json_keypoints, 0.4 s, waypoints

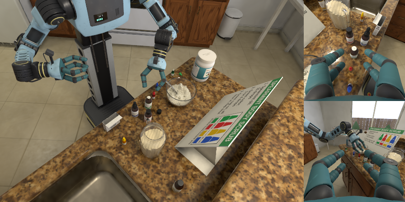R 330 -253 1117, 46 89 -7, 89 -45 7, 45, tips 19 -31 131, 19 31 131, -19 31 131, -19 -31 131. L 514 -36 1022, 40 -58 -71, -82 -57 0, 46, tips 19 31 131, 19 -31 131, -19 -31 131, -19 31 131. Base. Camera 927 -445 1681, -42 43 -80, 64 76 7
{"right": {"points": [275.1, -359.4, 1125.3, 301.2, -238.3, 1114.6, 359.1, -267.9, 1119.0], "thumb": [18.6, -30.8, 130.9], "index": [18.6, 30.6, 130.9], "middle": [-18.6, 30.6, 130.9], "ring": [-18.6, -30.6, 130.9]}, "left": {"points": [466.2, 33.5, 1107.4, 486.8, -55.1, 1022.6, 541.1, -17.6, 1022.3], "thumb": [18.6, 31.0, 131.1], "index": [18.6, -31.2, 131.0], "middle": [-18.6, -31.2, 131.0], "ring": [-18.6, 31.3, 131.4]}, "base": [0.0, 0.0, 0.000]}

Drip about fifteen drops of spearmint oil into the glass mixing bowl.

{"right": {"points": [274.9, -358.5, 1125.7, 300.8, -237.3, 1114.9, 359.1, -267.1, 1119.5], "thumb": [18.6, -30.9, 130.5], "index": [18.6, 31.1, 130.8], "middle": [-18.6, 31.1, 130.8], "ring": [-18.6, -31.1, 130.8]}, "left": {"points": [470.7, 23.4, 1096.8, 491.8, -64.8, 1011.6, 545.9, -27.1, 1011.6], "thumb": [18.6, 30.6, 131.5], "index": [18.6, -30.6, 131.4], "middle": [-18.6, -30.6, 131.4], "ring": [-18.6, 31.6, 131.4]}}
